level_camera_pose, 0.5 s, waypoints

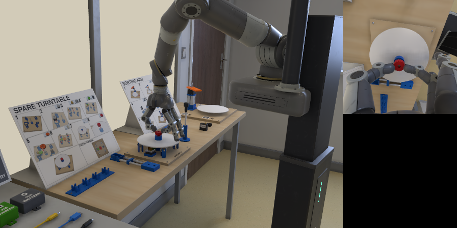R -40 457 1368, -1 100 0, 92 1 -40, 20, tips 0 -25 158, 30 96 176, 0 19 161, -30 95 175. Base. Camera 1356, 1 27 96, 100 -3 0
R490614592499600500592501460020t500500500i500500500m500500500r500500500 B500500500

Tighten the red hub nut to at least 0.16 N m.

R490615592499600501566501425006t500515492m500476486
